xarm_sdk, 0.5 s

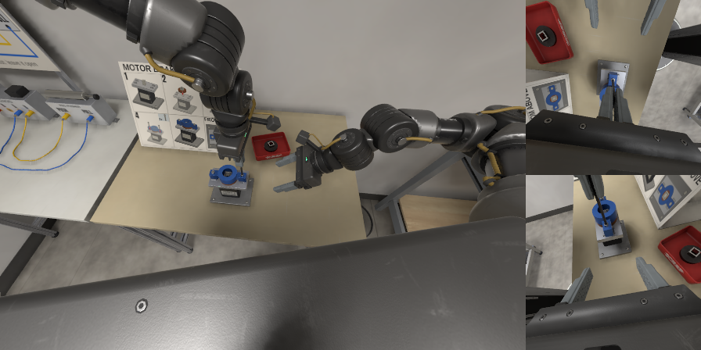R 388 -99 993, 18 71 -68, 97 -25 0, 78. L 415 8 1055, 0 0 -100, -94 35 0, 5. Base. Head -8 59. Camera 117 -10 1467, 51 -8 -86, -15 -99 0
right.set_servo_cartesian([388.4, -99.4, 992.7, 180.0, -47.0, 75.4])
right.set_gripper_position(602)
left.set_servo_cartesian([415.4, 8.4, 1055.3, 180.0, -0.1, -110.7])
left.set_gripper_position(36)
base.move(0.0, 0.0, 0.0)
head.move(-8.4, 59.0)

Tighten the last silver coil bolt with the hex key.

right.set_servo_cartesian([388.7, -99.6, 992.7, 180.2, -47.1, 75.2])
left.set_servo_cartesian([414.2, 8.5, 1053.1, 179.9, -0.2, -176.4])
left.set_gripper_position(0)
